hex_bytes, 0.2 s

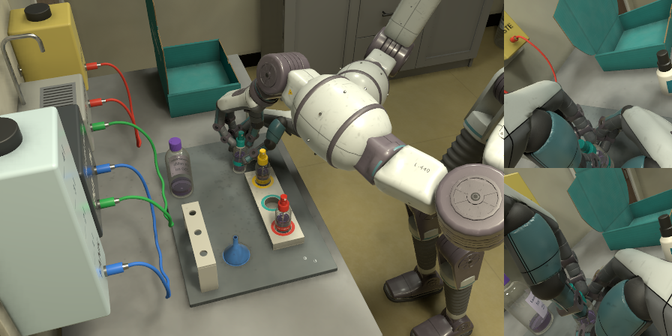R -40 836 973, -70 50 -51, -59 0 81, 25, tips 21 34 153, 31 80 154, 6 80 156. L -41 794 974, 0 100 -1, 88 0 -47, 14, tips 23 -38 153, 30 -73 154, 5 -72 155. Base. Camera 901, -1 67 74, 100 2 0

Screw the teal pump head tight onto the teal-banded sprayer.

7FC8017FC8E07FD77CEAA8067F580C80080080080080080080380A8068087F0B9AFFB800800800800800800800800800800800800
